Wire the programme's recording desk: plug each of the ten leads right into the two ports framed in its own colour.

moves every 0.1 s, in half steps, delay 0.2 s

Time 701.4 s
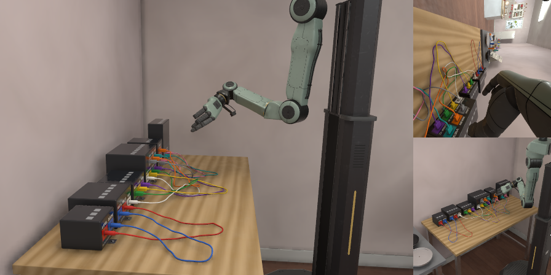C511 R486567644422562499501500400053t520507649i520605650m508552590r487549580e590545620

R500500500
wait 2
R500504500
R500516500e500518500
R500534500e500536500
R500546500e501544499
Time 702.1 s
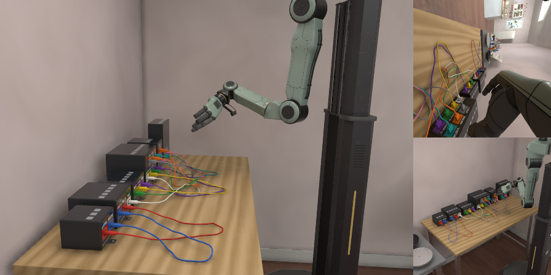C511 R486569644422563499501500400053t520506649i520605650m508552590r487549580e590546620

R500550500e501542499
R500546500e501540499
R501540499e500540500
R501528499e499540501
R499512499e499526501
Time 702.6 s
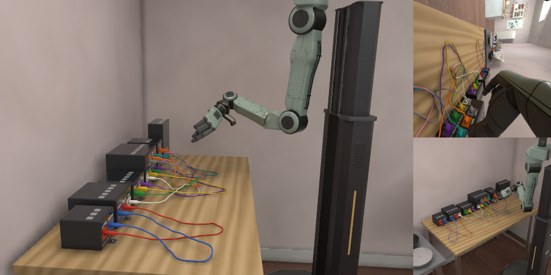C511 R486580645422563499501500400053t520506649i520605650m508552590r487549580e591555620

hold
R500500500
R501502501
hold
R499500501t500503500i500498500
